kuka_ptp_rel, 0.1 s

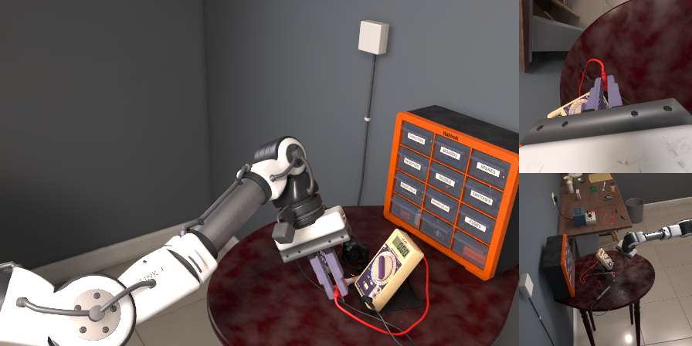R joints -19 60 -53 65 14 -105 -33, 797 402 812, 47 -23 -85, -88 -11 -46, 9. Torso joints 612. Camera 813 -228 1320, -20 87 -44, 97 22 1

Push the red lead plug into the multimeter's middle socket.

PTP_REL {A1 0.64, A2 0.01, A3 -1.68, A4 1.01, A5 -0.67, A6 0.62, A7 -2.65}
GRIP(0.5)
